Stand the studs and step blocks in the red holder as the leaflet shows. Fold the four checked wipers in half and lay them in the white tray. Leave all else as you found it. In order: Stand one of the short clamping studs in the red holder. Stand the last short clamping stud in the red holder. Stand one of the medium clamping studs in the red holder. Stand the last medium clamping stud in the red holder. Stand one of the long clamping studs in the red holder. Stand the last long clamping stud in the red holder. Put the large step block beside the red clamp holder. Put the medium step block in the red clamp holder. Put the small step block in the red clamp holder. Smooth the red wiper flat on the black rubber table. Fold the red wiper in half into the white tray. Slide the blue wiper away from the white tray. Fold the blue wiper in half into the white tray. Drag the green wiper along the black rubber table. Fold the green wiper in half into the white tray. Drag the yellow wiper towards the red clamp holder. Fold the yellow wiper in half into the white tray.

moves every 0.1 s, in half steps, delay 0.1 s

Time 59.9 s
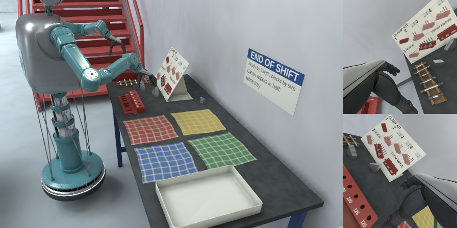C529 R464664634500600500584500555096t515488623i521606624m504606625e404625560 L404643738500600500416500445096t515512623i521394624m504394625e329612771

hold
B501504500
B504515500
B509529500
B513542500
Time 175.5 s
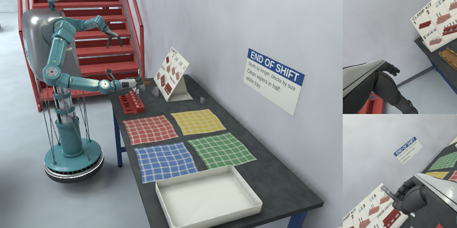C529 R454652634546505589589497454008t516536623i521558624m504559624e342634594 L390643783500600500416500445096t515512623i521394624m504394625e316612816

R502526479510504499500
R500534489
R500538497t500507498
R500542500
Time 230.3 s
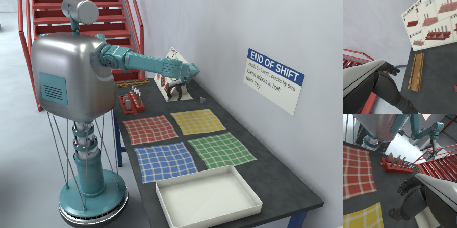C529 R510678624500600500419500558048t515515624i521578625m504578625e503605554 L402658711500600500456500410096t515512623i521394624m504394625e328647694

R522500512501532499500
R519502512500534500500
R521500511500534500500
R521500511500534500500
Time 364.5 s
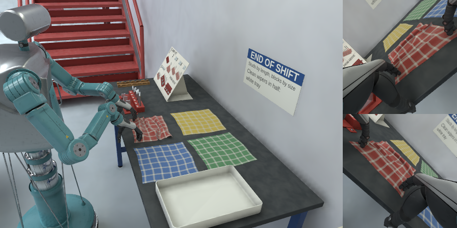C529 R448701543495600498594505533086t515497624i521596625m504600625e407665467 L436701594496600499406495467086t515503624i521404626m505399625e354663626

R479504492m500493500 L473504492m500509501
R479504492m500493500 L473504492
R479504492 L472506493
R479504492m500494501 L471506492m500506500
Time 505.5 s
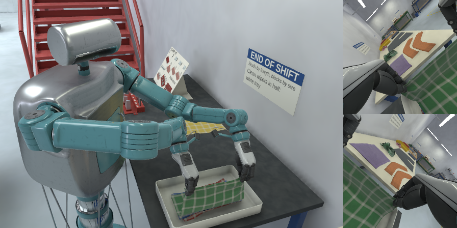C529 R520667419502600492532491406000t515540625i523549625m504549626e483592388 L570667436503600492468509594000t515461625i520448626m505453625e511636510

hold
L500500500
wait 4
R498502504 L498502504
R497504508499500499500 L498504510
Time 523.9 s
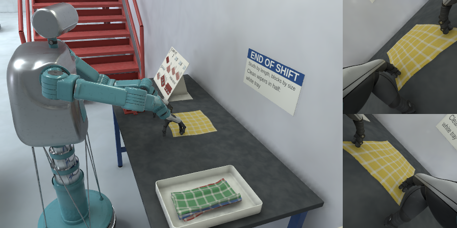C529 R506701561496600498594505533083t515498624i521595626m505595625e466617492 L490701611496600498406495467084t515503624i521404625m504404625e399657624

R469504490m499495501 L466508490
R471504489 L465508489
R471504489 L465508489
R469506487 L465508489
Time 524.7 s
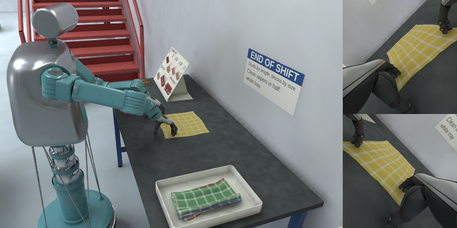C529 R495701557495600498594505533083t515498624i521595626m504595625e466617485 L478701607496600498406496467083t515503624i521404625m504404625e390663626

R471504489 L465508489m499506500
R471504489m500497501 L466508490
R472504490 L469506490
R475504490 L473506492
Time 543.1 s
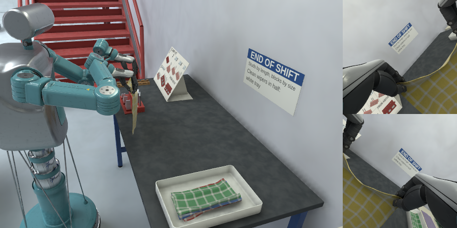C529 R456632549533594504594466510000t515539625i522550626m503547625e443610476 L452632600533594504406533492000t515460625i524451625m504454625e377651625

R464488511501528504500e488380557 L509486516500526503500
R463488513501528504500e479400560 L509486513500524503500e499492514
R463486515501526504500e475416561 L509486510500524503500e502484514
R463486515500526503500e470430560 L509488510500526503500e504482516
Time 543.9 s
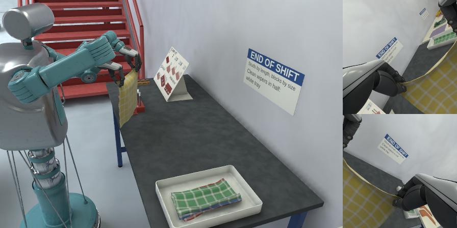C529 R440626555529595492591470471000t515539625i522550626m503547625e433569503 L456626605528596492409529529000t514460625i523451625m504453625e380643633

R464486522501526504500e461466549 L508488506500526503500
R465486524500526503500e460472551 L507488505500526503500
R465488524500524503500e458474546 L507488505500524503500
R468488521500522503500e461478541 L507488502501522501500
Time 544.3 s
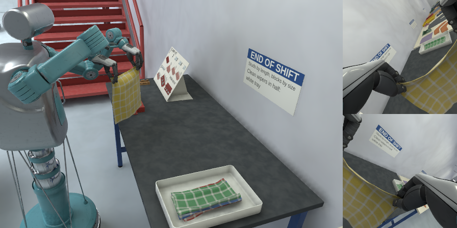C529 R433624559525596488586472457000t515539625i522550626m503547625e427564511 L457623605525596488414527544000t514460624i523452625m504453625e381639634

R474488519500520503500e467484533 L506490500501520501500
R478490517501516501500e471488527 L504492499501516501500
R485494514501512501500e479492519 L503496500501512501500
R491496508e488494511 L503498500500508500500
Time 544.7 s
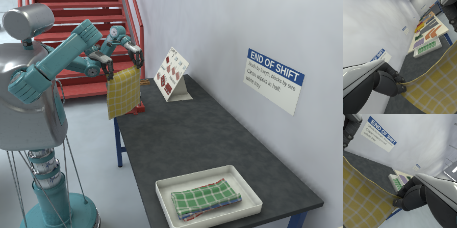C529 R427622563522596485579473445000t516539625i522550626m503547625e419560519 L458621606522597486421526555000t514460624i523452625m504453625e384635634

R497498503500504500500e494498505
hold
L500500500
hold
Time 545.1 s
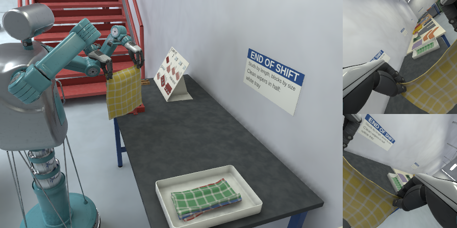C529 R427621563521596484578474443000t516539625i522550626m503547625e417560520 L458621605521597485422526557000t514460624i523452625m504453625e384634634

hold
hold
hold
hold
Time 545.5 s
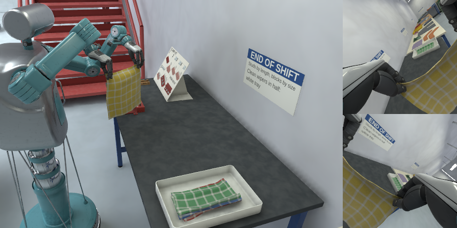C529 R427621563521596485578474443000t516539625i522550626m503547625e417560520 L458621605521597485422526557000t514460624i523452625m504453625e384634634

B501499499
B505496495
B512490487
B519483479
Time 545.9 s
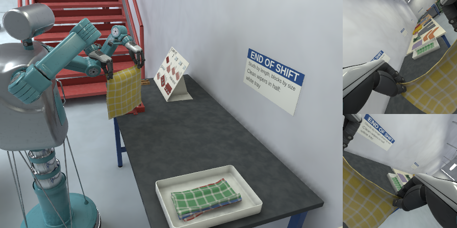C529 R428621562522596484577473443000t516539625i522550626m503547625e418560519 L460621604522596485423526558000t514460624i523452625m504453625e386634634

B526477471
L503500497501500501500 B532471464
B538466458
B542461453
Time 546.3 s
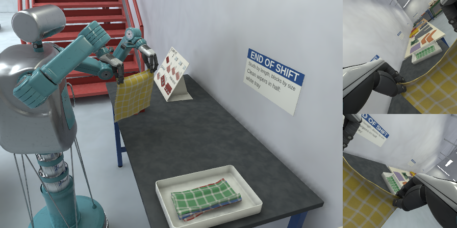C529 R448621543520596482571473434000t516539625i522550626m503547625e434560502 L485621582519597483429526566000t514460624i523452625m504453625e416634619

B546458449
B548455446
B549454444
B550453443
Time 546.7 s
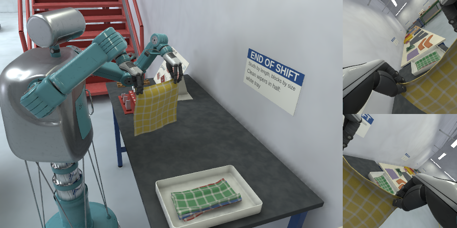C529 R471621517517596479561474425000t516539625i522550626m503547625e449560481 L513621550516597480439526575000t514459624i523452625m504453625e444634600

B550454444
B548455446
B545458448
B542461452
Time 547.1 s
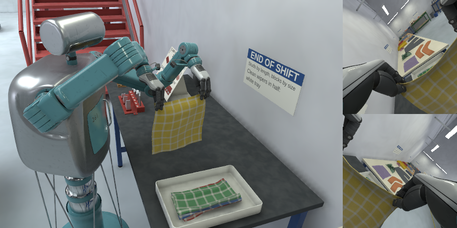C529 R494621481513596477547474416000t516539625i522550626m503547625e465560450 L540621506513597478453525584000t514459624i523452625m504453625e481634567

B538465458
B533470464
B527476470
B520482477
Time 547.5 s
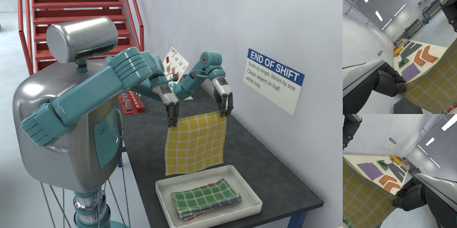C529 R505621453510597476536474411000t516539625i522550626m503547625e474560424 L554621472510597477464525590000t514459624i523452625m504453626e505634538

B513489485
B506495493
hold
hold
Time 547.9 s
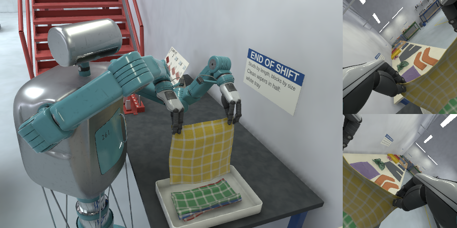C529 R508621444509597475533474409000t516539625i522550626m503547625e476560414 L558621461509597476467525591000t514459624i523452625m504453626e513634526

hold
hold
hold
hold
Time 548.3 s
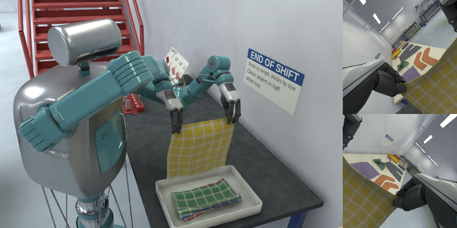C529 R508621444509596475533474409000t516539625i522550626m503547625e476560414 L558621462509597476467526591000t514459624i523452625m504453626e513634527

hold
hold
hold
hold
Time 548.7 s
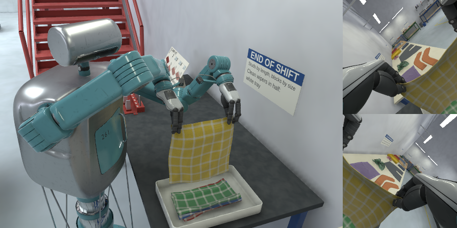C529 R508621444509596475533474409000t516539625i522550626m503547625e476560414 L558621462509597476467526591000t514459624i523452625m504453626e513634527

hold
hold
hold
hold
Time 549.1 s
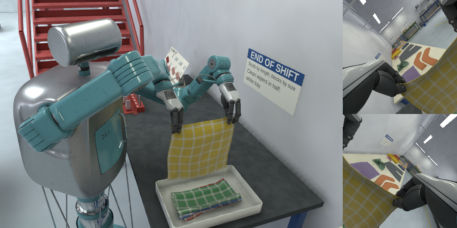C529 R508621444509596475533474409000t516539625i522550626m503547625e476560414 L558621462509597476467526591000t514459624i523452625m504453626e513634527

hold
hold
hold
hold
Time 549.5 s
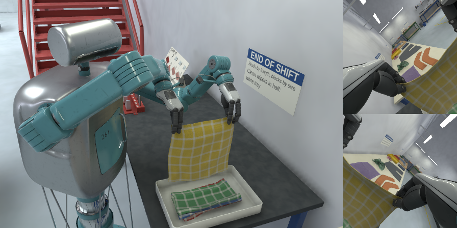C529 R508621444509596475533474409000t516539625i522550626m503547625e476560414 L558621462509597476467526591000t514459624i523452625m504453626e513634527

hold
hold
hold
hold
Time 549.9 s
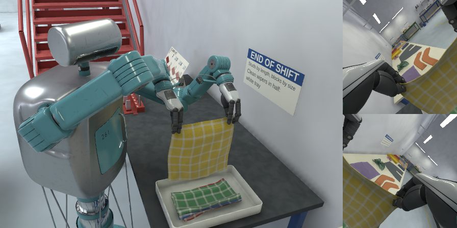C529 R508621444509596475533474409000t516539625i522550626m503547625e476560414 L558621462509597476467526591000t514459624i523452625m504453626e513634527

hold
R500504500 L500502503
R501508501503500500500 L500506506
R503514506 L501514510501500501500
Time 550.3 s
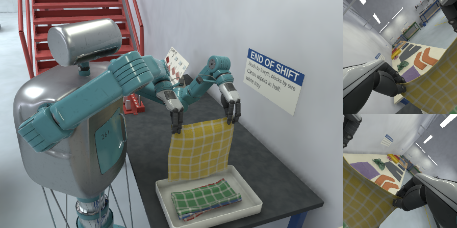C529 R508622444509596475533474409000t516539625i522550626m503547625e476560414 L558621462509597476467526591000t514459624i523452625m504453626e513634527

R502518509504500502500 L502520511
R504524513e513522505 L504524513504500502500
R505526514504500502500e517530504 L505526514504500502500
R504528516504500502500 L505530514504500502500
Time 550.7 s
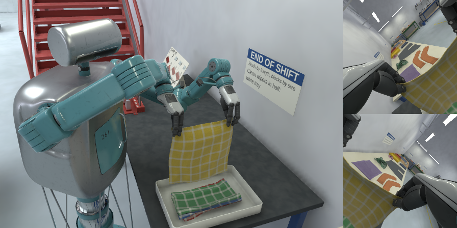C529 R509626447508597478533476409000t516539625i522550626m503547625e478563414 L558626465508597478467523591000t514459624i523452625m504453626e512636529

R502528514504500502500 L504530513504500502500
R502530511504500502500e515530502 L502528511504500502500
R502530509504500502500e517534498 L504530510504500502500
R503530506506500503500e514530495 L504532507506500503500
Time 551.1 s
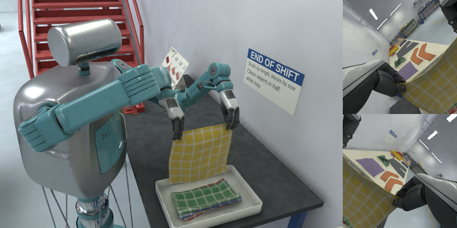C529 R509632449507598481534480408000t516539625i522550626m503547625e481568416 L559632467507598481466521592000t514459624i523452625m504453626e510639531

R503530503506500503500e512526492 L503530503506500503500
R503530497506500500500e513530488 L503528497506502500500
R503528492506500500500e512528484 L505528490506502500500
R505526485504500502500e511528474 L506526483504500502500
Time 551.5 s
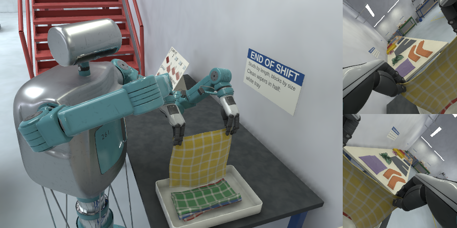C529 R510638450506599485534484407000t516539625i522550626m503547625e484575414 L560638468506599485467516593000t513459624i523452625m504453626e509641532

R508524479504500502500e510528466 L507524478504500502500
R508522473504500502500 L508522473504500502500
R510520472504500502500 L510520472504500502500
R511522471504500502500e506522465 L510522472504500502500
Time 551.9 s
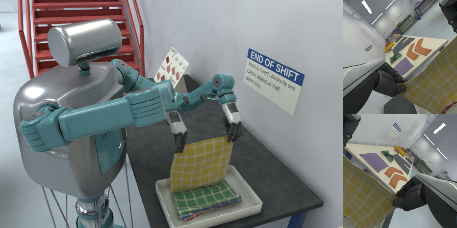C529 R511643445505599488534487407000t516539625i522550626m503547625e486580408 L561643463504599488466513593000t514459624i523452625m504453626e509641529

R511526471504500502500e506534462 L510524472506500500500
R510530472504500502500e506536468 L510528472
R508534473e504534472 L511534474
R508536476 L510538475501500501500
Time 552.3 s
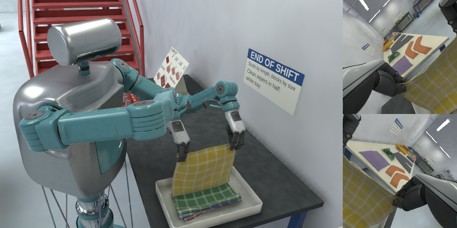C529 R513649439503600491534490407000t516539625i522550626m503547625e487586401 L563649457504600491466510594000t514459624i523452625m504453626e509640524

R508538476e499510482 L508538476
R510538475503500500500e498496489 L508538476
R510538475e496488490 L508538473e499502490
R508536473e496488493 L510538472501500499500e503496494
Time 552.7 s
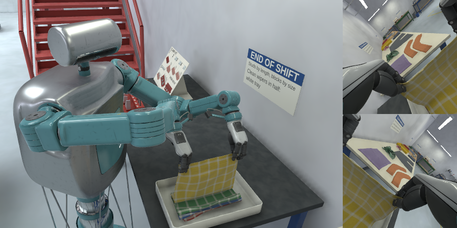C529 R515657434503600492534491406000t516539625i522550626m503547625e487589397 L565657452503600491466509594000t514459624i523452625m504453626e508642521

R510536472e499500490 L510536475e502496490
R510536472e499512484 L510536475
R510536472e501520486 L510536472
R508532476 L508532473
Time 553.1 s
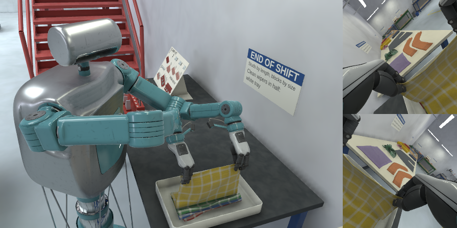C529 R517665429503600492534491406000t516539625i522550626m503547625e487589395 L567665447503600492466509594000t514459624i523452625m504453626e509641518

R508526479e499524482 L508526479
R505520485 L506520486
R503512489 L503514492
R502506496 L502506496
